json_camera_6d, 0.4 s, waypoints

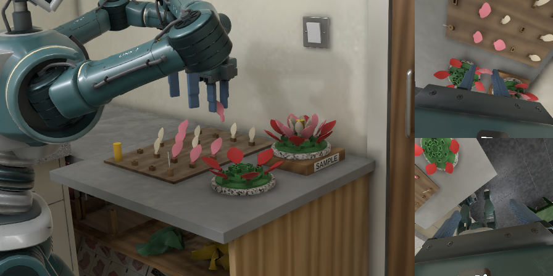R -49 -88 1453, 6 96 28, 36 24 -90, 110. L 29 -86 1819, 3 95 31, 64 -25 73, 36. Base. Camera 1472, -6 -96 -28
{"right": {"position": [-0.049, -0.088, 1.453], "rotation": [0.930, -0.154, 0.334, 0.364, 0.244, -0.899], "gripper": 0.110}, "left": {"position": [0.029, -0.086, 1.819], "rotation": [-0.768, -0.174, 0.617, 0.640, -0.253, 0.725], "gripper": 0.036}, "base": [0.000, 0.000, 0.000]}

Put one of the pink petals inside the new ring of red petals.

{"right": {"position": [-0.049, -0.088, 1.452], "rotation": [0.930, -0.155, 0.334, 0.364, 0.244, -0.899], "gripper": 0.110}, "left": {"position": [0.022, -0.074, 1.736], "rotation": [-0.986, 0.064, -0.154, -0.165, -0.277, 0.946], "gripper": 0.032}, "base": [0.000, 0.000, 0.000]}
